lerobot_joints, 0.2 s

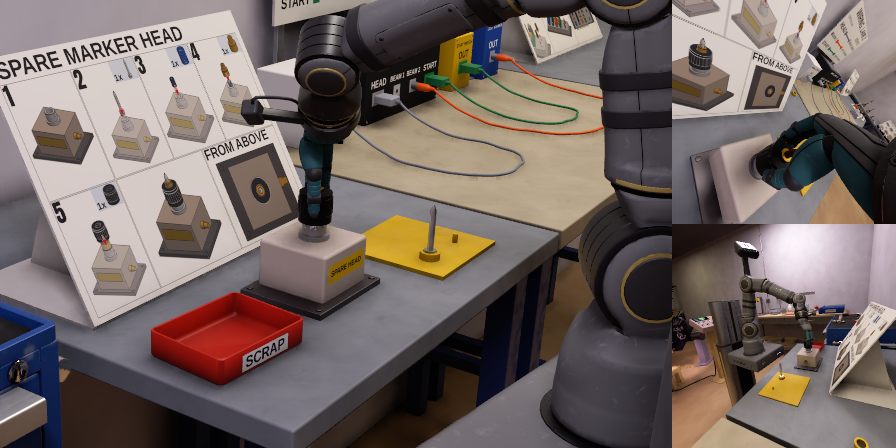R joints -39 2 -27 117 -42 52 88, 458 -10 111, 0 0 -100, 60 -80 0, 32, tips 13 16 104, 20 60 105, 5 60 105. Torso joints 516. Base. Camera -310 904 536, 59 -73 -36, -77 -64 5
{"j1.pos": -38.6, "j2.pos": 2.0, "j3.pos": -27.5, "j4.pos": 116.8, "j5.pos": -42.2, "j6.pos": 52.1, "j7.pos": 88.1, "grip.pos": 39, "thumb_x.pos": 13.2, "thumb_y.pos": 16.0, "thumb_z.pos": 104.3, "index_x.pos": 20.0, "index_y.pos": 60.3, "index_z.pos": 105.1, "middle_x.pos": 5.1, "middle_y.pos": 60.3, "middle_z.pos": 104.5, "t1.pos": 516.0, "forward.pos": 0.0, "left.pos": 0.0, "turn_left.pos": 0.0}

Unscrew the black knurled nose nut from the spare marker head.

{"j1.pos": -36.8, "j2.pos": -6.6, "j3.pos": -31.7, "j4.pos": 124.5, "j5.pos": -37.6, "j6.pos": 32.6, "j7.pos": 53.9, "grip.pos": 21, "thumb_x.pos": 13.3, "thumb_y.pos": 31.8, "thumb_z.pos": 101.3, "index_x.pos": 19.1, "index_y.pos": 52.1, "index_z.pos": 103.3, "middle_x.pos": 5.2, "middle_y.pos": 53.9, "middle_z.pos": 102.6, "t1.pos": 516.0, "forward.pos": 0.1, "left.pos": 0.0, "turn_left.pos": 0.0}
